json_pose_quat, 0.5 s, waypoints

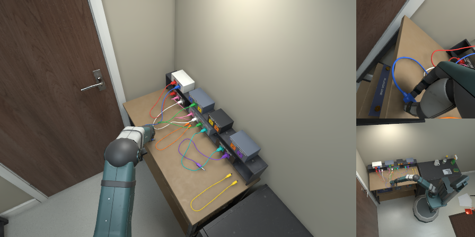R 616 -368 19, -4 -8 -100, 89 -46 0, 3, tips 16 35 124, 16 60 126, 7 45 62. Base. Camera -18 -142 977, 54 -35 -76, -52 -86 3
{"arm": {"position": [0.616, -0.368, 0.019], "rotation": [0.022, 0.854, 0.518, -0.039], "gripper": 0.003, "thumb": [0.016, 0.035, 0.124], "index": [0.016, 0.060, 0.126], "middle": [0.007, 0.045, 0.062]}, "base": [0.000, 0.000, 0.000]}

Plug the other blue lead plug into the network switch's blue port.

{"arm": {"position": [0.616, -0.368, 0.014], "gripper": 0.000, "thumb": [0.018, 0.047, 0.120], "index": [0.018, 0.048, 0.122], "middle": [0.007, 0.045, 0.063]}}
